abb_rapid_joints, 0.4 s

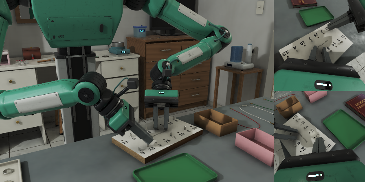R joints 30 17 -56 102 -137 59 -12, 520 91 824, 25 66 -71, 94 -35 0, 1. L joints 29 59 -77 129 -3 -49 -116, 443 172 813, 65 -35 -67, -47 -88 -1, 20. Torso joints 676. Camera 1067 -160 1151, -88 36 -30, 38 93 -1
T_ROB_R: MoveAbsJ [29.6,17.3,-56.1,101.6,-137.0,58.7,-11.8], vmax, fine, tool0;
T_ROB_R: g_MoveTo 0.6;
T_ROB_L: MoveAbsJ [28.9,58.8,-77.3,129.2,-2.6,-49.0,-116.1], vmax, fine, tool0;
T_ROB_L: g_MoveTo 20.5;
Set_torso [675.6];

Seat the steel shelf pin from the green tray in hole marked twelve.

T_ROB_R: MoveAbsJ [28.3,18.1,-55.8,101.2,-136.2,55.2,-13.6], vmax, fine, tool0;
T_ROB_R: g_MoveTo 0.0;
T_ROB_L: MoveAbsJ [29.1,58.5,-77.7,128.4,-1.9,-49.3,-116.7], vmax, fine, tool0;
